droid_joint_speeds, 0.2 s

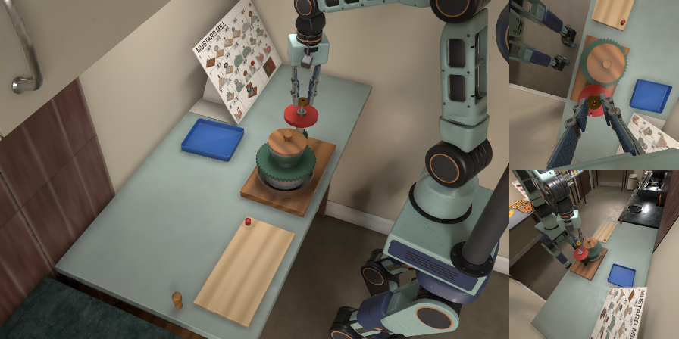R joints 19 12 9 104 -2 64 -139, 461 -83 268, 0 0 -100, 76 65 0, 28. Torso joints 373. Base. Camera 12 888 1070, 37 -59 -72, -85 -53 0

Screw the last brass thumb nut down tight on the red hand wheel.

[0.05, 0.05, -0.03, -0.04, 0.00, -0.01, -0.07, 1.00, 0.000, 0.000, 0.000, 0.00]
